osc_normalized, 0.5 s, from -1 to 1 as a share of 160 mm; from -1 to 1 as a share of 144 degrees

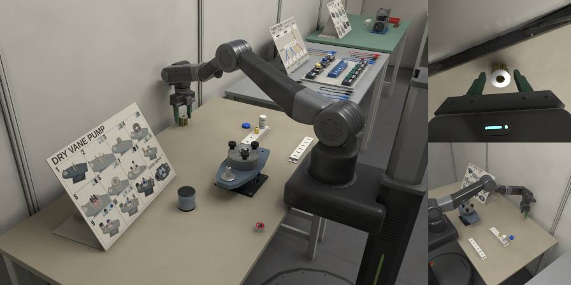R 781 -219 37, 0 0 -100, -26 -96 0, 62. Base. Camera -133 1116 799, 43 -76 -48, -87 -50 1

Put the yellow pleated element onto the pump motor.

[-0.002, 0.001, -0.011, 0.000, 0.000, 0.000, 0.45, 0.000, 0.000, 0.000]
